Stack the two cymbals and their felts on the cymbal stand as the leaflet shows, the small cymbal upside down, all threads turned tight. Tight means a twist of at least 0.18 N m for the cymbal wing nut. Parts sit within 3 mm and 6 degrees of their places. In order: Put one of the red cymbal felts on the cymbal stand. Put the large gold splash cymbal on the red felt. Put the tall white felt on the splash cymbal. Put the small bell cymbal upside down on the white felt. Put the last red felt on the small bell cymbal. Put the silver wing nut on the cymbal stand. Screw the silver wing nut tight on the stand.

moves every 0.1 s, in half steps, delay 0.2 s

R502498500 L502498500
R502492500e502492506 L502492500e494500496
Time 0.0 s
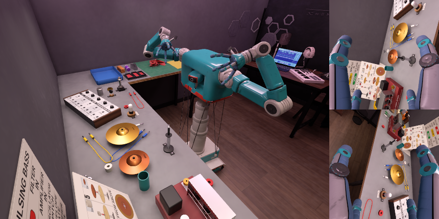C534 R506585552509555417401493485126t500427623i572500623m500572623r428500623e466600641 L567576454410541489504533594126t500573623i573500623m500427623r427500623e645615435

R502480502e504472512 L502480500e476490488
R502464502e506456516 L502464502e466476485
R500450502e506444514 L502452502e468462487
R500446500e506442512 L502448500e474456490
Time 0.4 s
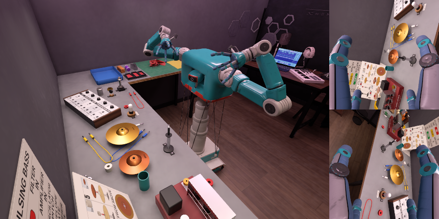C534 R506581552509555417401493485126t500427623i572500623m500572623r428500623e467595643 L567572454410541489504533594126t500573623i573500623m500427623r427500623e640612433

R502450500e506446510 L500450500e478458492
R502454500e504450510 L500452500e480460492
R500456500e504452510 L500456500e480462494
R500460500e504454512 L500460500e478468494
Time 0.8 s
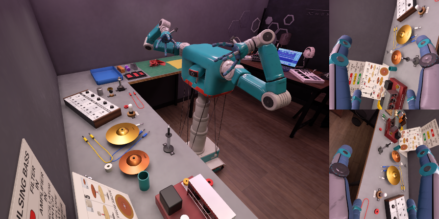C534 R506570551509555417401493485126t500427623i572500623m500572623r428500623e468582645 L567561454410541489504533594126t500573623i573500623m500427623r427500623e635602431

R500470502e504464512 L502472500e476478494
Re502482510 L502488500e478494494
L500496500
hold
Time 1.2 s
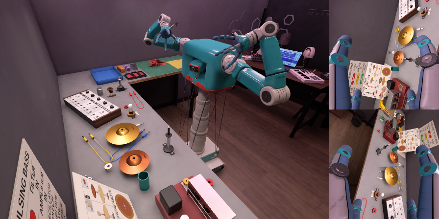C534 R506564552509555417401493485126t500427623i572500623m500572623r428500623e469574647 L567555454410542489504533594126t500573623i573500623m500427623r427500623e630597429

R502496500
hold
B499500501
B492500509
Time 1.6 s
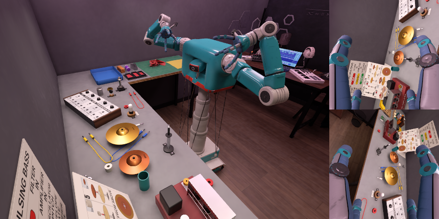C534 R506564552509555417401493484126t500427623i572500623m500572623r428500623e469574647 L566555454410542489504533594126t500573623i573500623m500427623r427500623e630597429

B478500524
L512494506 B464499540
B453499553
R508496502 L510496504 B447500562
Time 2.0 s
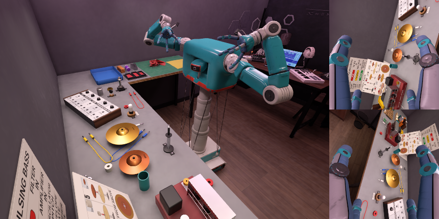C534 R514565552515555418403494479126t500427623i572500623m500572623r428500623e473574645 L580555457411542484498533594126t500573623i573500623m500427623r427500623e646597437

B446501567
B450501569
B459501564
B471502554
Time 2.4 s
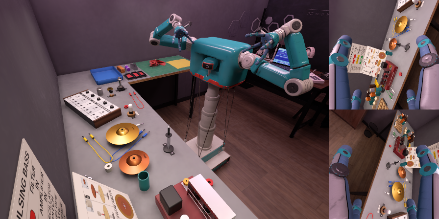C534 R539564554526555420406493465126t500427623i572500623m500572623r428500623e483574641 L618555471414541471485533593126t500573623i573500623m500427623r427500623e683597460

B485502538
R494500494 B502502528
L492498498 B519501531
B534501537
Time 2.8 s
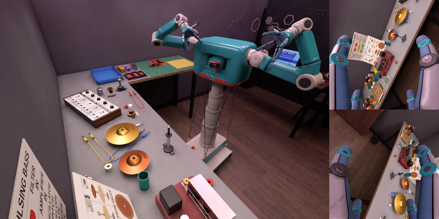C534 R549564551534555424411493455126t500427623i572500623m500572623r428500623e483574630 L637555476417541462475533591126t500573623i573500623m500427623r427500623e703597472

B543500543
B547500550
B545501550
B536502538
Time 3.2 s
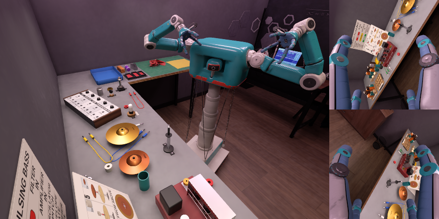C534 R543564528545555429418493443126t500427623i572500623m500572623r428500623e467574598 L640555467424542451462533586126t500573623i573500623m500427623r427500623e707597472

B521503516
L504496506 B510504498
B514505502
R502496508 B528505517
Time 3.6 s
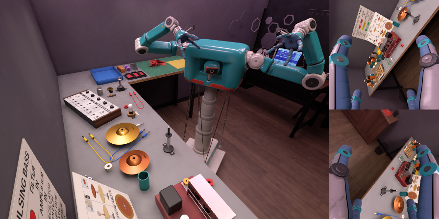C534 R540565514551555434424494436126t500427623i572500623m500572623r428500623e459574577 L642555461428542444455533583126t500573623i573500623m500427623r427500623e709597474

B541504522
R494502482 B550502525
L494498500 B555502534
L502496508 B554503535
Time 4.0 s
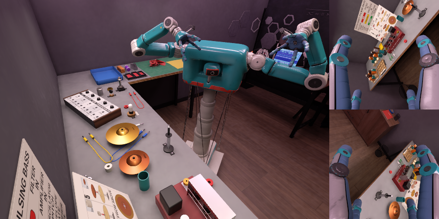C534 R538565494557555439430494429126t500427623i572500623m500572623r428500623e451574549 L645555451434542437447533578126t500573623i573500623m500427623r427500623e711597471

B548504526
B538504516
L500496504 B524505501
R500494512
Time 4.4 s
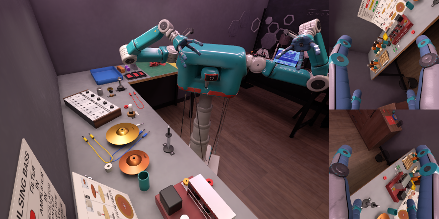C534 R538565468565555448441494420126t500427623i572500623m500572623r428500623e444574512 L649555442444542429436533570126t500573623i573500623m500427623r427500623e712597470

hold
hold
hold
hold
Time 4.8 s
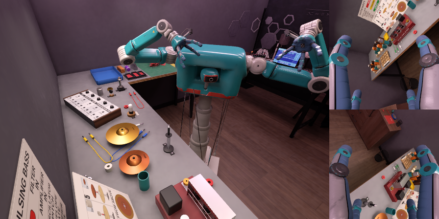C534 R536564469564555446439493421126t500427623i572500623m500572623r428500623e443574513 L647555439442541430438533571126t500573623i573500623m500427623r427500623e709597464

hold
hold
hold
hold
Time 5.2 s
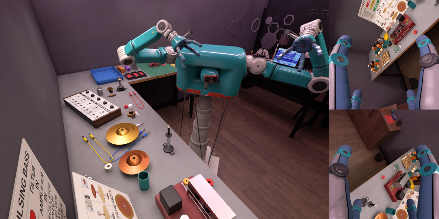C534 R536564469564555446439493421126t500427623i572500623m500572623r428500623e443574513 L647555439442542430438533571126t500573623i573500623m500427623r427500623e709597464

R474508490t500502500i499500500m500499500r501500500 L464496513510518514500t500498500i498500500m500502500r502500500 B500500500
R450518485t500510500i490500500m500490500r510500500 L427492529521536528500t500490500i490500500m500510500r510500500
R434524481t500512500i488500500m500488500r512500500 L411484544529544533500t500488500i488500500m500512500r512500500
R430526479t500511500i489500500m500489500r511500500 L411480552537548537500t500489500i489500500m500511500r511500500
